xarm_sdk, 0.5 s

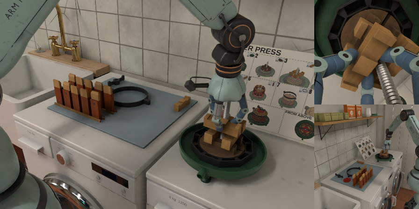R 454 -310 150, 14 1 -99, 99 0 14, 32, tips 0 -21 148, 22 14 147, -22 14 147. Base. Camera -161 -502 523, 74 49 -46, 55 -83 1
arm.set_servo_cartesian([454.5, -310.2, 149.7, 172.1, -0.4, 90.1])
arm.set_gripper_position(194)
arm.move_thumb(0.0, -20.9, 148.1)
arm.move_index(21.6, 14.5, 147.2)
arm.move_middle(-21.7, 14.0, 147.3)
base.move(0.0, 0.0, 0.0)

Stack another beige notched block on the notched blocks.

arm.set_servo_cartesian([454.3, -309.6, 146.3, 170.6, 0.2, 90.6])
arm.set_gripper_position(105)
arm.move_thumb(0.0, -9.7, 143.7)
arm.move_index(17.8, 6.1, 145.0)
arm.move_middle(-18.0, 5.6, 145.2)
